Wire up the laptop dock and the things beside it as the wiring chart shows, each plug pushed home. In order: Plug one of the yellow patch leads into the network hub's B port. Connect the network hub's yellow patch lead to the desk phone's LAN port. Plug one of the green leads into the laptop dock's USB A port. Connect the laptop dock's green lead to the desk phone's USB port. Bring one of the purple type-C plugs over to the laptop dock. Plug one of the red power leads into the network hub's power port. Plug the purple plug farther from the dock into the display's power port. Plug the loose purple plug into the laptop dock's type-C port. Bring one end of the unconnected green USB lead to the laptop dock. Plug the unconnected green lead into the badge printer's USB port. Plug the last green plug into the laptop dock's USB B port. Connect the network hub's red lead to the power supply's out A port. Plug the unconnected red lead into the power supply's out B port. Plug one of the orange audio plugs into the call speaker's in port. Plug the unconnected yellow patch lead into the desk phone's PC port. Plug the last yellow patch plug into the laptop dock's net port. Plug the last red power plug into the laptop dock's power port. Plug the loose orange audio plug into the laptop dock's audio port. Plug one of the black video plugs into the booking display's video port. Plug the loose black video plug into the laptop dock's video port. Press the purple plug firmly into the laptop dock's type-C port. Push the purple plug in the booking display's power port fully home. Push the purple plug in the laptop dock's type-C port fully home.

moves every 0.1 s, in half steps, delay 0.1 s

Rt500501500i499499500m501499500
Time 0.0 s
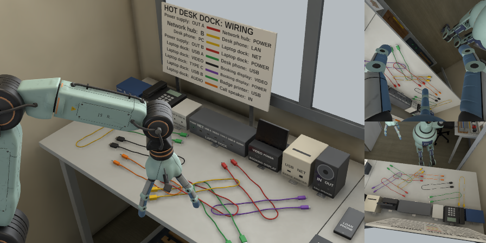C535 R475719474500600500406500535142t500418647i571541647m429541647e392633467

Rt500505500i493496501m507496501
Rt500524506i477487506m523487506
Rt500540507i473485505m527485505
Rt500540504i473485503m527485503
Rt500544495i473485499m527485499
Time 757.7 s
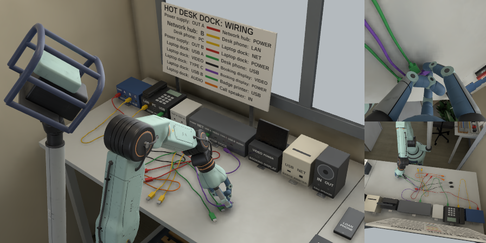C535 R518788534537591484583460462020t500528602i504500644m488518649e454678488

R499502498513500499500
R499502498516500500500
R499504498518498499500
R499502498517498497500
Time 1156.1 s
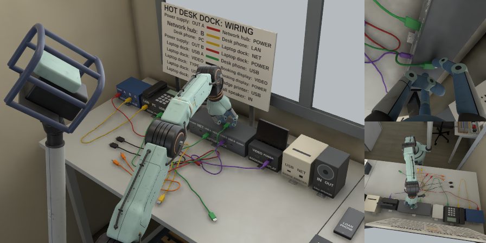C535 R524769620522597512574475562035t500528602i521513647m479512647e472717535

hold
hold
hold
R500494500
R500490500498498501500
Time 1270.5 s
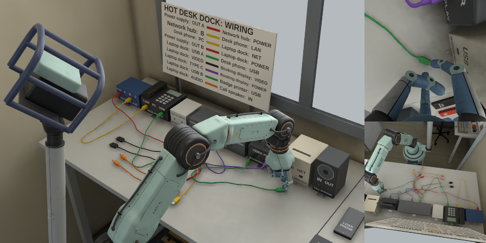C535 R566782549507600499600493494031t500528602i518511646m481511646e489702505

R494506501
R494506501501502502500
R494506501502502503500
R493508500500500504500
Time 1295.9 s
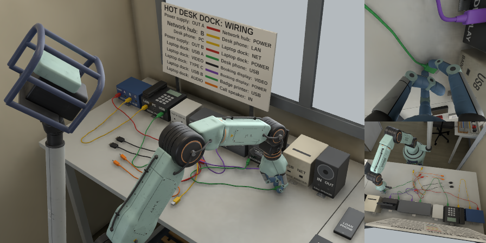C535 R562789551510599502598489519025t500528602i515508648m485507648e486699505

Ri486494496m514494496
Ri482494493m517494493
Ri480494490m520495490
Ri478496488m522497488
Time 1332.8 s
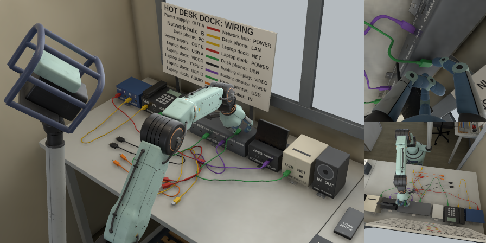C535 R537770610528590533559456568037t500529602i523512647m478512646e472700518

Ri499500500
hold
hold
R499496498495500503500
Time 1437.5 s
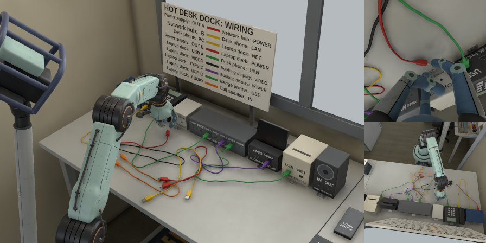C535 R464782639505597522521477595032t500529602i519511647m481511647e433699547

hold
hold
hold
hold
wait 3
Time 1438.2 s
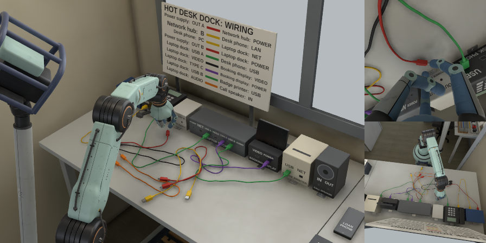C535 R464782639505597522521477595029t500529602i517510647m483510647e433699547

hold
R503500498500490500500
R505500497500480500500
R508500498500470500500
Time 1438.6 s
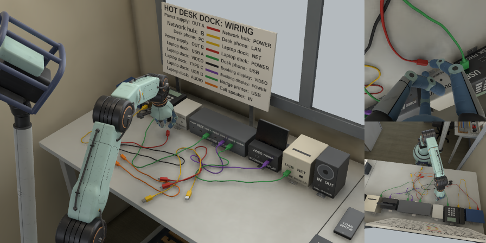C535 R464782639504597522516477596029t500529602i517510647m483510646e433699546

R510502497500462500500
R508502498500470500500
R505500497500482500500
hold
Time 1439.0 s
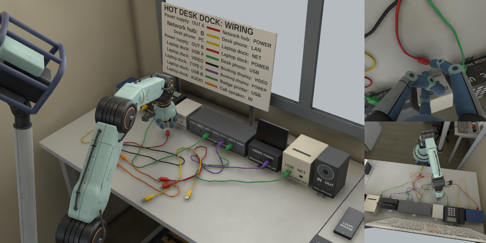C535 R466783639499597523494477597028t500528602i517510647m483510647e435700546

R502498499500498500500
hold
hold
hold
hold
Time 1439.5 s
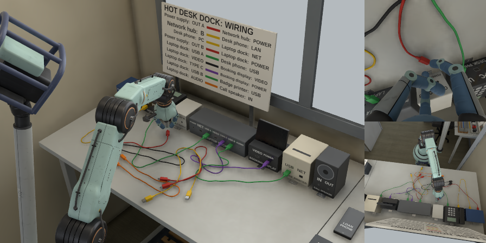C535 R466782638498597523492477597029t500529602i517510647m483510647e435700546

R500502500
R501504497
R500506496498502501500
R500506496500504500500
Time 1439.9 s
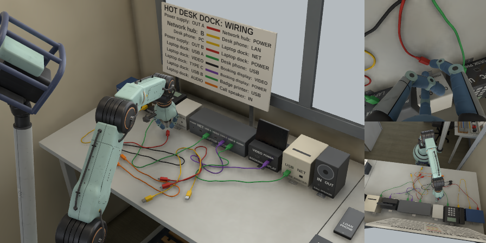C535 R466783638498597523492477597029t500529602i517510647m483510647e435700546

R500508496500504500500
R500508493
R500508493500504500500
R499506494
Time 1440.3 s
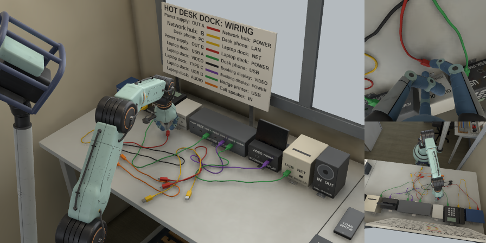C535 R466784637499598522494478597029t500529602i517510647m483510646e435699546

R500508496500502500500
R501510497500502500500
R502510499
R500510500
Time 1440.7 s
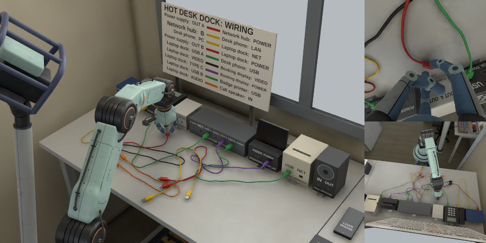C535 R466786636499597522496478597029t500529602i517510647m483510647e435699545

R500510500
R500510500
R500512500
R500512500
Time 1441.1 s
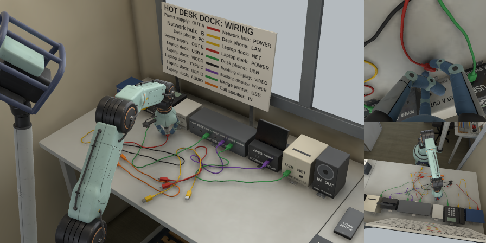C535 R466788636499597522497478597028t500528602i517510647m483510646e436699546

R500510500
R500500500
hold
hold
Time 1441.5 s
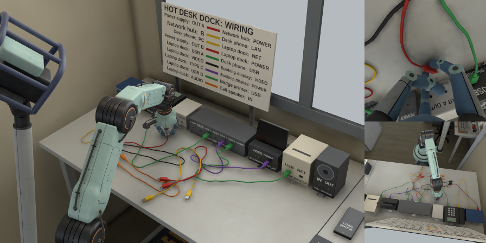C535 R466789636499597522497477597029t500529602i516510647m483510646e436699546

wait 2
Ri501499500
hold
R500498500
hold
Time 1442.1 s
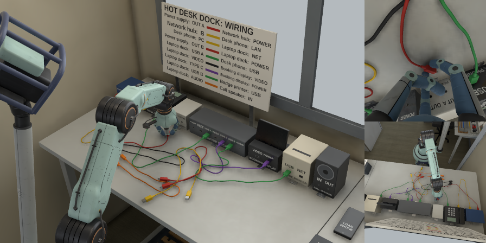C535 R466789636499597522497478597028t500529602i517509647m483510647e436700546

R500498500
Ri500501500
hold
hold
Ri492496500m508495500
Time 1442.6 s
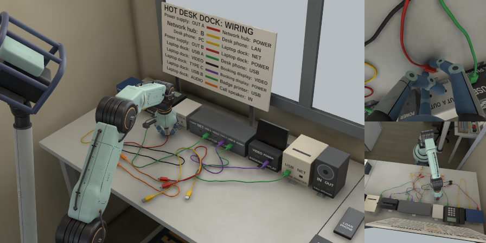C535 R466789636499597522497478597029t500528602i517509647m483510647e436699546

hold
Ri493496500
Ri490495498m509496498
Ri486494496m512495497
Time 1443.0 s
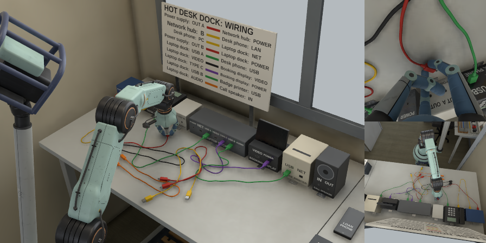C535 R466789636499597522497478597023t500529602i513507648m487506648e436699546

Ri483493493m516494495
Ri480492489m518495492
Ri479494488m521496489
Ri478497488m520500489
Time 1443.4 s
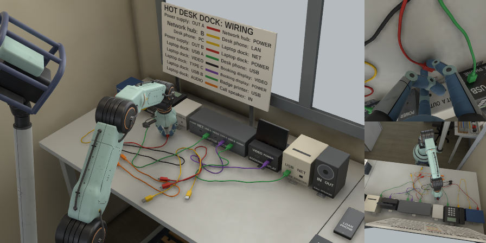C535 R466789636499597523497477597019t500529602i512504649m489503649e436699546

hold
hold
R500498500500506500500
R500494500500512500500
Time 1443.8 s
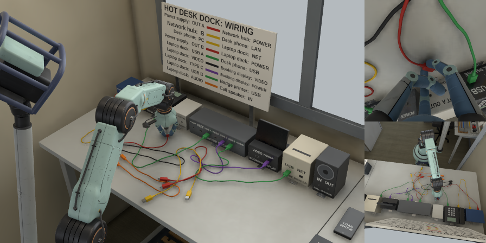C535 R466789636499597522497477597019t500528602i512504648m489504648e436699546

R500490500501516502500
R499490503501518502500
R500488504502520499500
R499488505502522499500
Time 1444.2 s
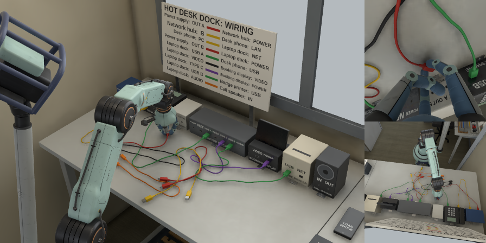C535 R466787636501597523508477597019t500529602i512504648m489505648e435699545

R495488507502522499500
R494488510501522497500
R495490515501524495500
R494492517501524495500
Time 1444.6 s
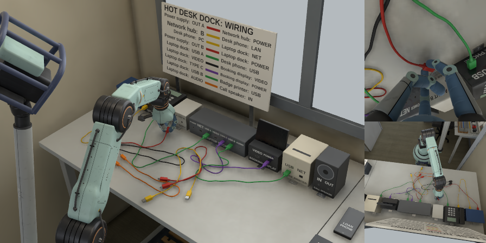C535 R465784638506597523524476594019t500528602i512504648m489505648e433698545

R493492520501524495500
R496494521501524495500
R498498520500522496500
R499498519500520496500
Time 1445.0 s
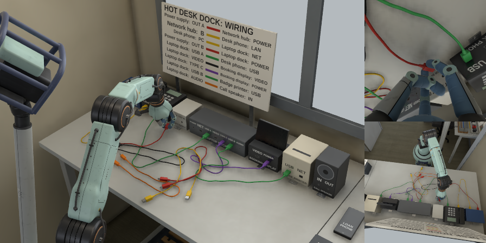C535 R465783642515596522540474588019t500529602i512504648m489505648e431699548

R504496519501520497500
R506498515501518497500
R508500514501516497500
R508500509500514500500
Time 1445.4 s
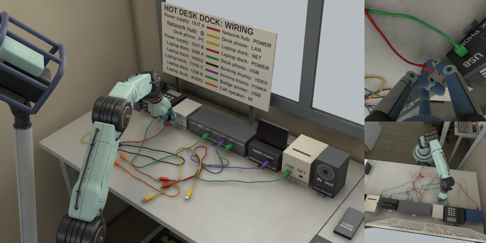C535 R466782646520596519552473581019t500529602i512504648m489505648e431703552

R506498506500508500500
hold
hold
hold
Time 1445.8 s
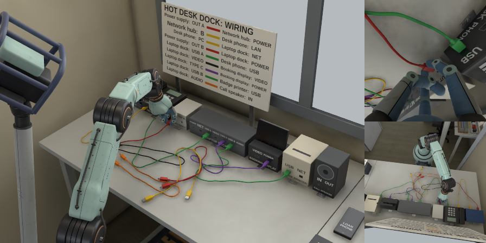C535 R467782647522596518557473577019t500529602i512504648m489505648e431705554

hold
R504500500
R507498500
R505498501
R504500502
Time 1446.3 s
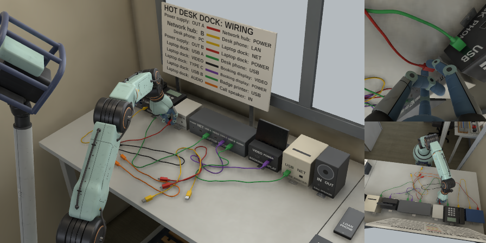C535 R468782647522596518557473577019t500529602i512504648m489505648e431705554

hold
R502500503
R502498503
R502500503
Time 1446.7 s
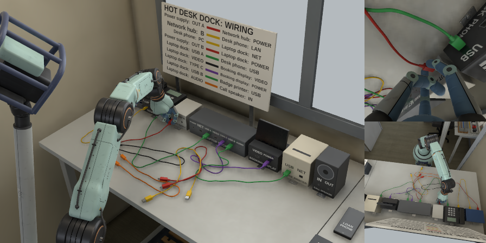C535 R468782648521596518557473577019t500529602i512504648m489505648e431706554

R504500502
R504500502
hold
hold
hold
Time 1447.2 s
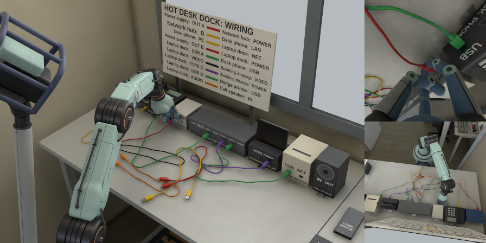C535 R469782648521596518557473577019t500529602i512503648m489505648e432706555

hold
hold
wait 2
R501500502507506508500
R501500502511510515500
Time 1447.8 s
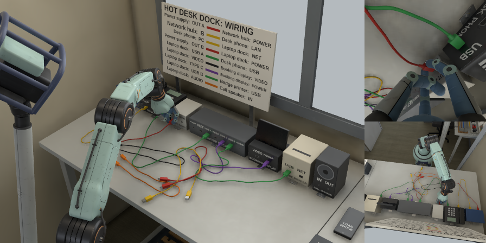C535 R469782648521596518558473577019t500529602i512503648m489505648e432706555

R500500500514510515500
R499502503512510512500
R498500504500512500500
R496500505488510488500
